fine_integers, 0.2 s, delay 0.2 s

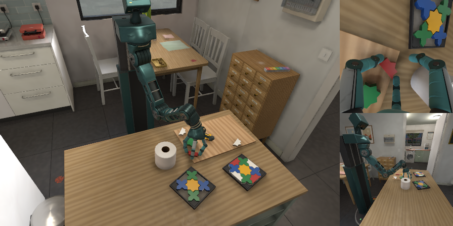R 569 143 38, 35 -24 -90, -12 -97 21, 67, tips 0 -41 152, 36 21 152, -37 21 152. Base. Camera 1186 -248 908, -72 29 -64, 35 94 3
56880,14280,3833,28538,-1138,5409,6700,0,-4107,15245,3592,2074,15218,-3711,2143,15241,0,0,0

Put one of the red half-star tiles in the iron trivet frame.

56886,14285,3426,28531,-1136,5452,4625,0,-3013,15075,2427,1448,15020,-2481,1494,15074,-1,0,4
